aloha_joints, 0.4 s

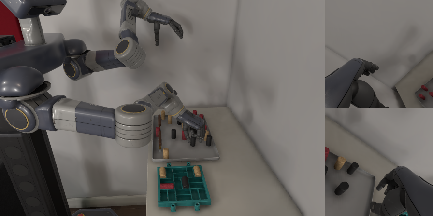R joints 12 88 -97 82 47 -81 87, 577 -19 947, 6 -6 -100, 98 -17 7, 16, tips 15 25 125, 15 68 125, 6 44 74, -10 40 66, -21 39 59. L joints -27 109 47 98 -60 -110 -67, 490 304 1288, 31 8 -95, -95 12 -30, 96, tips 15 12 123, 21 -106 124, 4 -106 125, -13 -107 122, -28 -104 102. Torso joints 577. Base. Camera 441 -769 1471, 1 89 -45, 100 -2 -2
[-0.465, 1.905, 0.817, 1.713, -1.055, -1.921, -1.173, 1.00, 0.015, 0.012, 0.123, 0.021, -0.106, 0.124, 0.004, -0.106, 0.125, -0.013, -0.107, 0.122, -0.028, -0.104, 0.102, 0.201, 1.528, -1.699, 1.437, 0.819, -1.407, 1.513, 0.17, 0.015, 0.025, 0.125, 0.015, 0.068, 0.125, 0.006, 0.044, 0.074, -0.010, 0.040, 0.066, -0.021, 0.039, 0.059, 0.577, 0.000, 0.000, 0.000]

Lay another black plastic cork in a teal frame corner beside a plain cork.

[-0.465, 1.902, 0.818, 1.717, -1.054, -1.920, -1.175, 1.00, 0.015, 0.012, 0.123, 0.021, -0.106, 0.124, 0.004, -0.106, 0.125, -0.013, -0.107, 0.122, -0.028, -0.104, 0.102, 0.316, 1.362, -1.613, 1.513, 0.681, -1.117, 1.745, 0.16, 0.015, 0.025, 0.125, 0.015, 0.069, 0.125, 0.006, 0.043, 0.074, -0.010, 0.040, 0.065, -0.021, 0.039, 0.059, 0.578, 0.000, 0.000, 0.000]
